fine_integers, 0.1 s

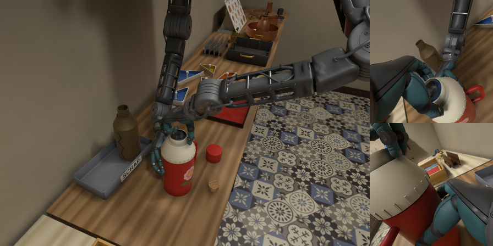R 393 82 107, -2 88 -48, 100 3 1, 96, tips 15 -14 122, 21 103 125, 4 100 126, -12 96 123. L 389 103 250, 1 1 -100, -21 98 1, 69, tips 15 -4 125, 24 -89 126, 6 -89 126, -10 -40 66. Base. Camera 815 550 802, -55 -55 -63, -72 70 3
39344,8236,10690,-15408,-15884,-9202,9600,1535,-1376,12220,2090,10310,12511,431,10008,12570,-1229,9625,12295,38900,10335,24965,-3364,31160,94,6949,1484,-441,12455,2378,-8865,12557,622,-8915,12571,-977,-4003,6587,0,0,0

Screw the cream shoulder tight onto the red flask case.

39311,8255,10652,-15407,-15901,-9216,8521,1261,3339,12326,2077,7082,12906,512,7937,12466,-1151,9012,12303,38819,10276,24965,-8059,30260,-13,6981,1519,-374,12453,2377,-8868,12555,626,-8958,12575,-978,-3995,6586,1,0,-6
